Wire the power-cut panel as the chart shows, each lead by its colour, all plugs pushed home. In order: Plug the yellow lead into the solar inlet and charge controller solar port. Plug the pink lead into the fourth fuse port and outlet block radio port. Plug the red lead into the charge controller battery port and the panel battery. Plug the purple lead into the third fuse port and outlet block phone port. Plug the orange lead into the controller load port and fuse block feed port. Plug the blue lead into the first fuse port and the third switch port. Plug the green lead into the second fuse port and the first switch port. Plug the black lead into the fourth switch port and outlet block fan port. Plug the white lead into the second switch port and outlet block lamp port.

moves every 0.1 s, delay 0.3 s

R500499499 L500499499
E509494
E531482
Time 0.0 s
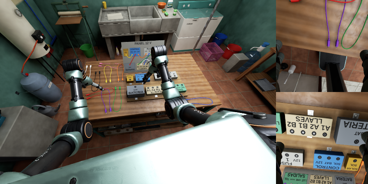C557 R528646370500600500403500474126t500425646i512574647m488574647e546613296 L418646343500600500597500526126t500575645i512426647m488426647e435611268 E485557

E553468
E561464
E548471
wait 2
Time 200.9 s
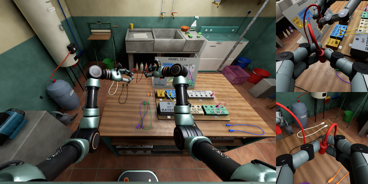C548 R513606389434545560561486578004t500490645i512509646m488513647e553614282 L488606377578544544539521410004t500511645i512492646m488488647e442616280 E500548

B500443501
R503499498 B500438502
B500434502
B500433502
B500435501
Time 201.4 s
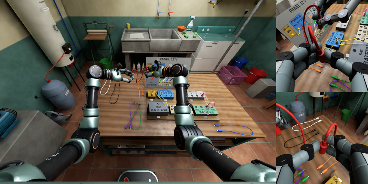C548 R513606389433545560561487578004t500490645i512509646m488513647e552614282 L488605377578544544539521410004t500511645i512492646m488488647e442616280 E500548

B500439501
B500446501
B500455501
B500465501
B500478501
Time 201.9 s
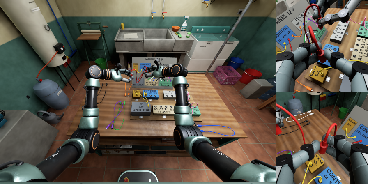C548 R513606389433545560561487578004t500490645i512509646m488513647e551614282 L488605377578544544539521410004t500511645i512492646m488488647e440616280 E500548

B500490500
hold
hold
hold
hold
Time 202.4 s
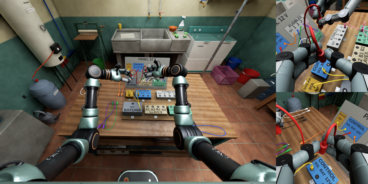C548 R512606389433545559561487578004t500490645i512509646m488513647e551614282 L487605377578544544539521410004t500511645i512492646m488488647e440616280 E500548

hold
hold
hold
hold
hold
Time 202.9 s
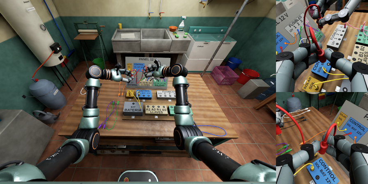C548 R513606389433545560561487578004t500490645i512509646m488513647e552614282 L488605377578544544539521410004t500511645i512492646m488488647e441616280 E500548

hold
hold
hold
hold
hold
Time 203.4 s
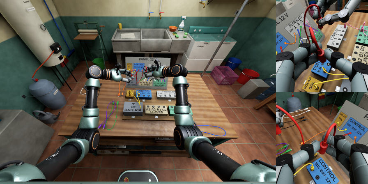C548 R513606389433545560561487578004t500490645i512509646m488513647e552614282 L488605377578544544539521410004t500511645i512492646m488488647e442616280 E500548

R499512500 L500507500
R499526501500499500500 L501516501
R500540501500499501500 L502525502
R501548501 L502530502
R501553499 L502532501
R501551498501500500500t500515493i500490495m500486494 L501531500
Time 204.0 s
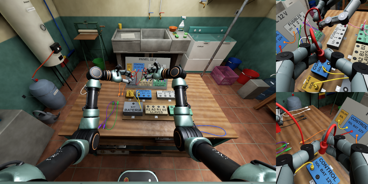C548 R513611390433545559560487579004t500490645i512509646m488513647e553615281 L488609378578544544539521410004t500511645i512492646m488488647e442617280 E500548

R501553497t500512495i500492497m500488496 L501533499
R502550497500501500500 L500532498500499501500
R502540497 L501525498
R502527497m500488495 L501517498
R501513497 L500507498
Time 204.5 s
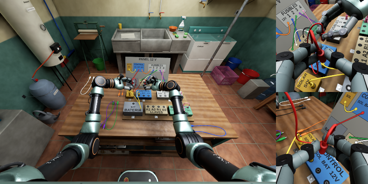C548 R513639390432544559560487579004t500490645i512509646m488513647e554619276 L489626379578544544539521410004t500511645i512492646m488488647e442619276 E500548

hold
hold
hold
hold
hold
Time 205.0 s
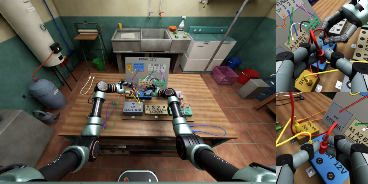C548 R514652389433544559561487578004t500490645i512509646m488513647e554620274 L489634379578545545539521410004t500511645i512492646m488488647e442621273 E500548

R499498499 L500499500
L499499500
R499498500
hold
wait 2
R500504498499500497500
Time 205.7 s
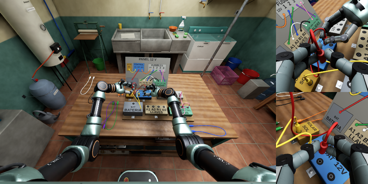C548 R513652389433544559561487578004t500490645i512509646m488513647e554619275 L489634379578545545539521410004t500511645i512492646m488488647e442620274 E500548

R499509498499499494500
R498515498499498493500
R498518499498498494500
R498516499498499495500
R499510499
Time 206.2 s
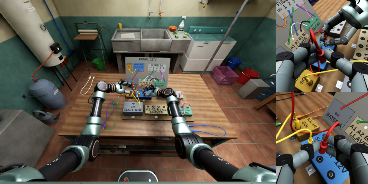C548 R513656389435549558559484579004t500490645i512509646m488513647e553619276 L489634379578545545539521410004t500511645i512492646m488488647e442620274 E500548

R500504498
L500498498
hold
R500499499
hold
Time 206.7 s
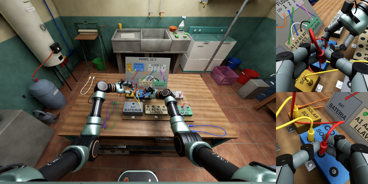C548 R513661389437553556557483580004t500490645i512509646m488513647e552618277 L489634379578545545539521410004t500511645i512492646m488488647e442621274 E500548

R500499499
R500501499
R500503499
R500504499501500500500
R500504499
R500505499
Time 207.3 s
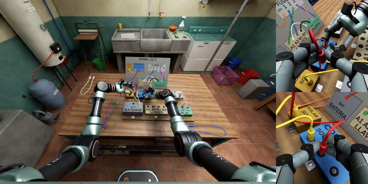C548 R513662389437553556557483580004t500490645i512509646m488513647e553618277 L489634379578545545539521410004t500511645i512492646m488488647e442621274 E500548

R500506498t500513494i500491496m500487495
R500507498t500515493i500489495m500485494
R500509498t500517491i500488494m500484493
R500510498t500518491i500487494m500483493
R500511497
